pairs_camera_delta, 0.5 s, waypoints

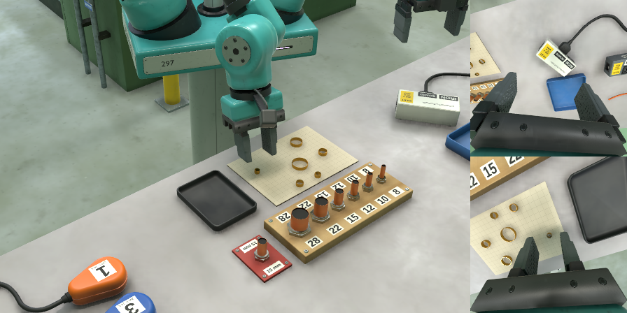R 38 -13 1099, 11 90 42, -91 26 -33, 37. L 355 -236 1160, 0 78 62, 97 -16 21, 94. Camera 729, 0 -78 -62

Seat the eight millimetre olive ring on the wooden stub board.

R: position x=+5 y=+34 z=+13 grip=-13
